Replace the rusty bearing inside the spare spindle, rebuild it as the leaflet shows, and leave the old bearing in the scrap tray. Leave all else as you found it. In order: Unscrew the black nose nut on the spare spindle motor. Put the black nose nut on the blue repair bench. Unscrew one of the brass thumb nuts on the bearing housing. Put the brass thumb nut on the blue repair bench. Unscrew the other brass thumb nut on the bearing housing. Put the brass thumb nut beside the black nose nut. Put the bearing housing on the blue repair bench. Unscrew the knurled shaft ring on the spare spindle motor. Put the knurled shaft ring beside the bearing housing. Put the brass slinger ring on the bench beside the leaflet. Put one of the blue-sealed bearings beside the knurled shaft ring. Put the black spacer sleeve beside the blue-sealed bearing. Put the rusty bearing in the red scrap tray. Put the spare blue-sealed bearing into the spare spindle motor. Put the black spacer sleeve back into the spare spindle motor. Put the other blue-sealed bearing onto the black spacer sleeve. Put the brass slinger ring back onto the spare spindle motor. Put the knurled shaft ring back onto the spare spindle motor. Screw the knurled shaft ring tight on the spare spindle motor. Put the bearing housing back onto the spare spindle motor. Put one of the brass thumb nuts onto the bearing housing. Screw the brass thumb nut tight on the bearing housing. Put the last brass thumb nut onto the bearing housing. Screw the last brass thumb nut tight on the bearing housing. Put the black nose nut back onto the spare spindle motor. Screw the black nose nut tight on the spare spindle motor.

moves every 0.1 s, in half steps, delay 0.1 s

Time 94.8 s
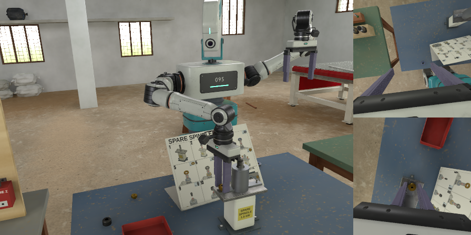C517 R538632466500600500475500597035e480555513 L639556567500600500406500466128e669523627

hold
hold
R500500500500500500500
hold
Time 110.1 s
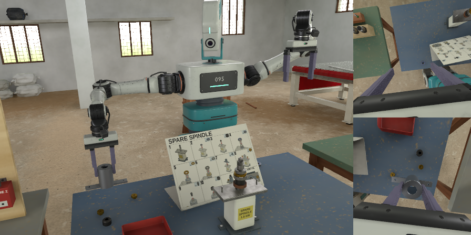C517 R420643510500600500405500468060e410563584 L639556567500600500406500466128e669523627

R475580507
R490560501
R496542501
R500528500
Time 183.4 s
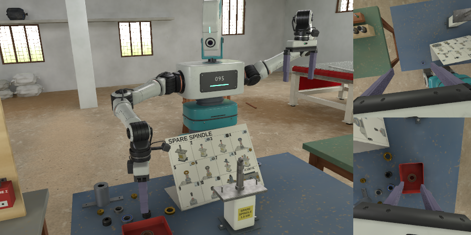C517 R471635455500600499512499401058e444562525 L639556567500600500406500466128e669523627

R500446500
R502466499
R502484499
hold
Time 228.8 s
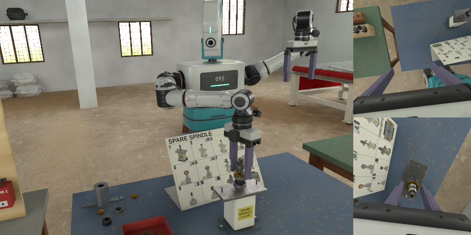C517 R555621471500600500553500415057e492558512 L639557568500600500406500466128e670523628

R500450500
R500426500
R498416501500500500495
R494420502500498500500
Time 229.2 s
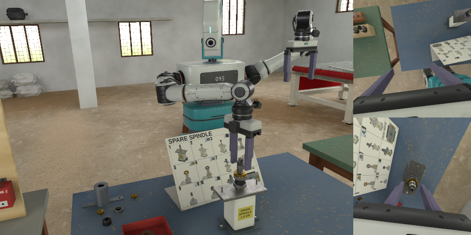C517 R555608471500600500553500415057e492551513 L639557568500600500406500466128e670523628

R476432504
R450450509501496502500
R421472517e421484504
R397490521502496499500
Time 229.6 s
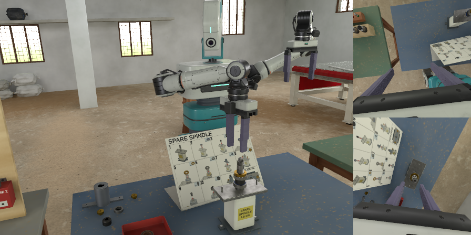C517 R547595473500600499555500417052e483545513 L640557568500600500406500466128e670523628

R383508523502494499500
R379522525502494499500
R379532525501494502500
R380538526501494502500
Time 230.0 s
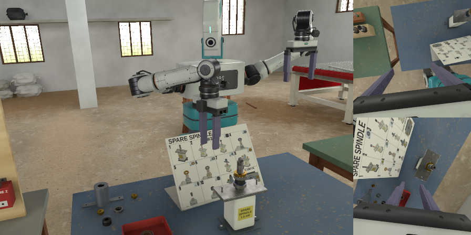C517 R522598478501600499558499419052e457549519 L639557568500600500406500466128e670523628

R382542526503494501500
R383548523503494501500
R385552523503494501500
R388554524502494499500
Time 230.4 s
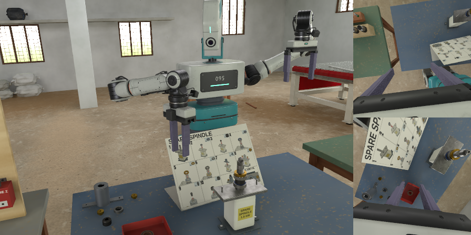C517 R496607483500600499562499422052e436555532 L639557568500600500406500466128e670523628

R390558523500494500500
R391562523501494502500
R395564521501494502500
R397568521501494502500
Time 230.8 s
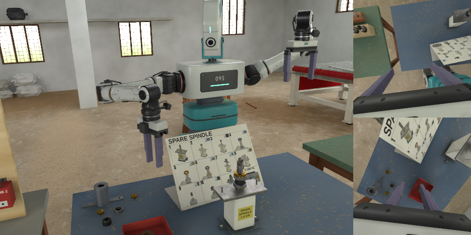C517 R472620489500600500566499425052e422558548 L639557568500600500406500466128e670523628

R400574522500494500500
R403580521500494500500
R411586518501494502500
R420594515501494502500
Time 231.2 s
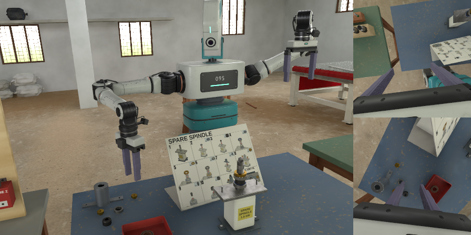C517 R450637493500600500569500428052e416559560 L639557568500600500406500466128e670523628

R434594512500494500500
R453588510
R472572505498496501500
R488550502
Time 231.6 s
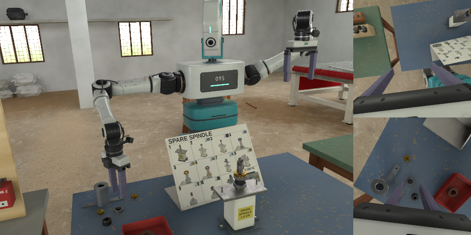C517 R438657496500600500572500431052e415560560 L639557568500600500406500466128e670523628

R496530501
hold
hold
hold
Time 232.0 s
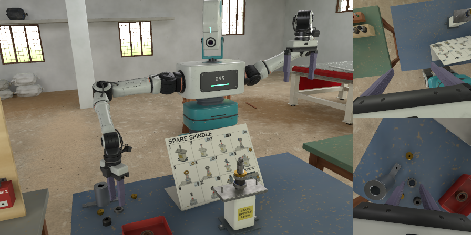C517 R437663496500600500573500432052e416560559 L639557568500600500406500466128e670523628

hold
R500512500
R500526500
R500534500
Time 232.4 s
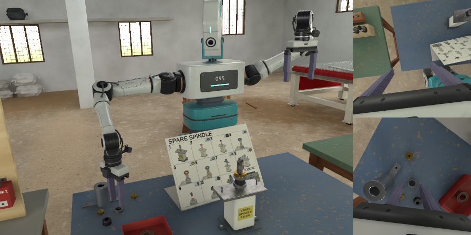C517 R437665496500600500573500432052e416561558 L639557568500600500406500466128e670523628

R500536500
R500532500
R500522500
R498510501
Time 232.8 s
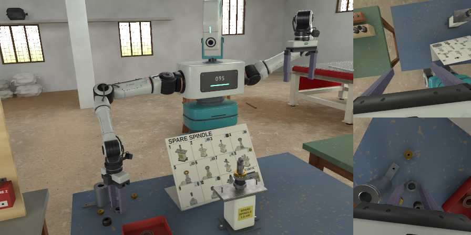C517 R437672496500600500573500431052e418563556 L639557568500600500406500466128e670523628

R500502500500500500460
R500500500500500500460
R500500500500500500460
hold
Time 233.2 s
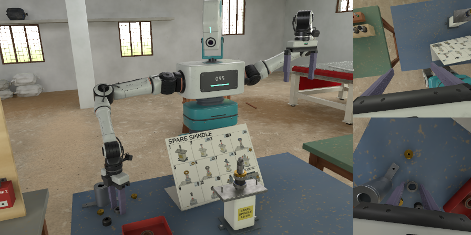C517 R437672496500600500573500431039e418563555 L639557568500600500406500466128e670523628

R500500500500500500461
hold
R500496500
R502482499500498500500
R503464497500496500500
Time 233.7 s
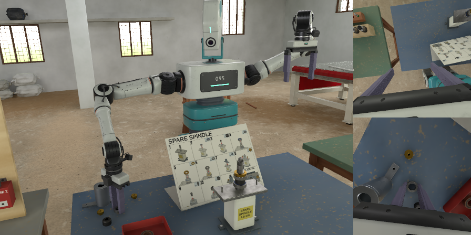C517 R437671496500600500573500432036e417562556 L639557568500600500406500466128e670523628

R508442497500490500500
R520424497500484500500
R540410493500480500500
R557404489502476499500
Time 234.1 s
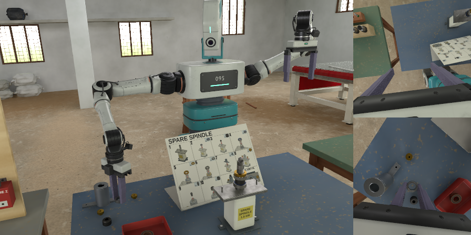C517 R442655495500600499580499440036e416559560 L639557568500600500406500466128e670523628

R571406486502474499500
R581412483502472499500
R586418481500472500500
R593422481500474500500e528496446 Le500502500
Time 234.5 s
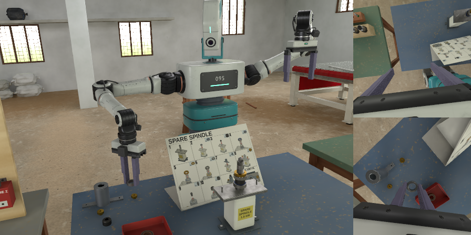C517 R458635491500600499591500458036e418560555 L639557568500600500406500466128e670523628

R597426481502474499500
R600426478500472500500
R601434480500474500500
R601438480500474500500
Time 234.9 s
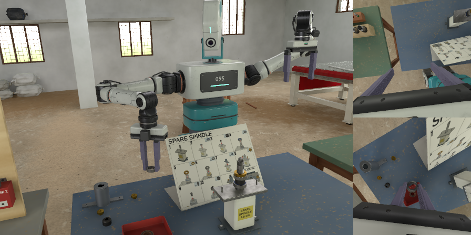C517 R480620487500600500597500477036e427558540 L639557568500600500406500466128e670523628

R604442477500474500500
R607444478500474500500
R609448477500474500500
R609450477499472498500
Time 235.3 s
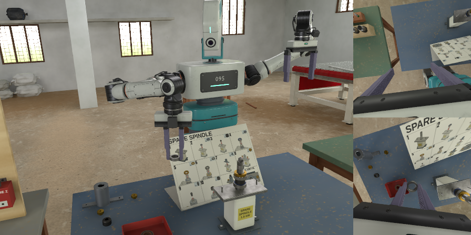C517 R503607482499600500600501497036e444554526 L639557568500600500406500466128e670523628

R610454477499472498500e591470452
R612460476500474500500
R612464476498474501500
R615472477497474499500
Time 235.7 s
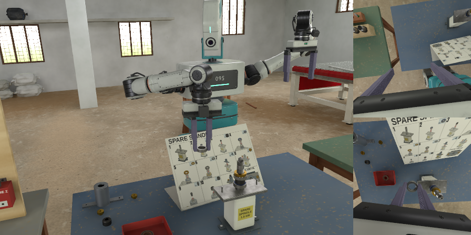C517 R528598477499600501598501518036e466548516 L639557568500600500406500466128e670523628

R612482476497474499500
R606496476499476498500
R586516481497480499500
R561532486497484499500
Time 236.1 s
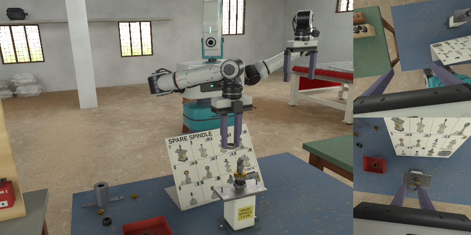C517 R550597473499600501594500535036e490546513 L640557568500600500406500466128e670523628

R533538491497488499500
R511532496499494498500
R502518499
R499506498500498500500
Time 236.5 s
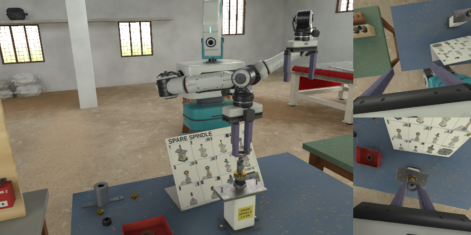C517 R555603472500600500591500540036e493549513 L639557568500600500406500466128e670523628

hold
R500500500
R498502501
R498510501
